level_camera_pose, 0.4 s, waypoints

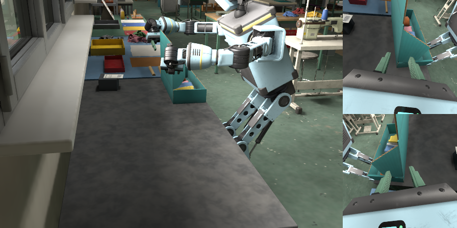R -70 511 2273, 31 59 -75, -91 -5 -41, 50. L 16 514 1755, 4 59 81, 99 5 -9, 49. Base. Camera 710, 1 40 92, 100 -2 0
R483628818531559425409495459050 L504628689504559581599505491049 B500500500

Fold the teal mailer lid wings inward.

R484626818535558427411497455069 L505627689508558581599503488072
